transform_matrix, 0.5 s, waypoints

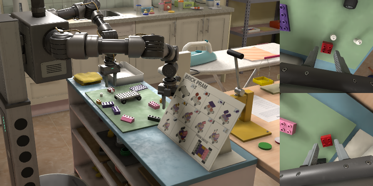R 576 -336 57, 0 0 -100, 61 -79 0, 43. L 467 116 56, 0 0 -100, -100 -4 0, 43. Base. Camera -427 -1751 842, 47 80 -38, 86 -51 0
right matrix: 0.789 0.614 -0.001 0.576 0.614 -0.789 -0.003 -0.336 -0.003 0.002 -1.000 0.057; gripper: 0.043
left matrix: 0.042 -0.999 -0.001 0.467 -0.999 -0.042 -0.002 0.116 0.002 0.001 -1.000 0.056; gripper: 0.043
base: 0.000 0.000 0.000

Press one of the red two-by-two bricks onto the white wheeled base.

right matrix: 0.789 0.614 -0.001 0.575 0.614 -0.789 -0.003 -0.338 -0.003 0.002 -1.000 0.032
left matrix: 0.031 -1.000 -0.003 0.466 -1.000 -0.031 -0.004 0.115 0.003 0.003 -1.000 0.032
